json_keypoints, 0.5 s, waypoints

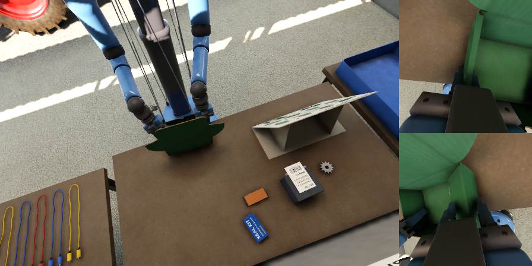R 430 -123 860, 44 29 -85, -5 -94 -35, 50. L 434 100 824, 41 -2 -91, -6 -100 0, 13. Base. Camera 912 1 1717, -45 5 -89, 31 94 -11
{"right": {"points": [377.3, -157.9, 961.6, 431.9, -90.0, 871.9, 428.5, -155.6, 847.6]}, "left": {"points": [385.0, 102.1, 933.5, 433.0, 83.4, 823.8, 434.8, 116.4, 824.0]}, "base": [0.0, 0.0, 0.000]}

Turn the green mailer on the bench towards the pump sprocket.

{"right": {"points": [380.7, -125.5, 944.6, 434.2, -85.9, 838.9, 430.6, -154.9, 833.9]}, "left": {"points": [384.6, 102.2, 923.6, 434.1, 87.1, 814.7, 435.4, 111.1, 814.6]}, "base": [0.0, -0.1, 0.000]}
